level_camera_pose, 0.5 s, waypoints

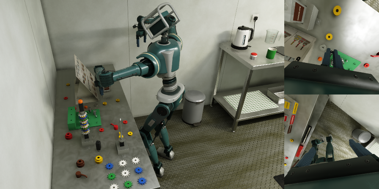R -7 805 2019, 0 100 0, 49 0 87, 110. L -319 1031 1556, 0 100 0, 47 0 -88, 10. Base. Camera 1157, 0 56 83, 100 0 0
R498701755500600500549500587110 L420758639500600500547500412010 B500500500

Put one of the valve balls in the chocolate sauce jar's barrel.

L422748668500600500547500412008
